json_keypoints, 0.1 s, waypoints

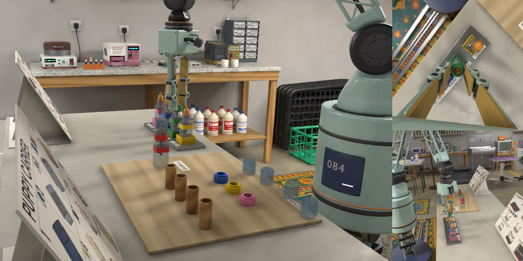R 325 -518 132, 0 0 -100, 97 24 0, 36. Base. Camera 1223 564 418, -65 -71 -26, -74 67 3
{"arm": {"points": [324.4, -518.4, 252.2, 297.4, -524.7, 132.1, 351.9, -511.4, 132.3]}, "base": [0.0, 0.0, 0.000]}

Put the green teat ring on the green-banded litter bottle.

{"arm": {"points": [325.6, -519.1, 250.5, 298.8, -524.6, 130.6, 351.1, -511.8, 130.4]}}
